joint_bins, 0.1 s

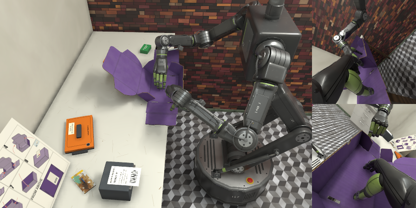R joints 44 20 -41 81 72 -83 -54, 488 -51 816, 1 1 -100, -3 100 1, 87, tips 15 -3 125, 21 95 126, 3 102 125, -12 99 122, -28 99 105. L joints 17 42 -21 111 84 -65 -66, 424 142 849, 32 -26 -91, 1 96 -27, 53, tips 15 0 124, 15 -92 126, 6 -44 74, -10 -40 66, -22 -39 60. Torso joints 395. Base. Camera 379 1098 1711, 10 -73 -68, -99 -11 -2

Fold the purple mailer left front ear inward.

128 128 128 128 128 128 128 191 128 126 127 128 129 128 128 128 128 128 128 128 128 128 128 130 126 125 128 126 127 129 143 128 128 128 128 128 128 128 128 128 128 128 128 128 128 128 128 128 128 128
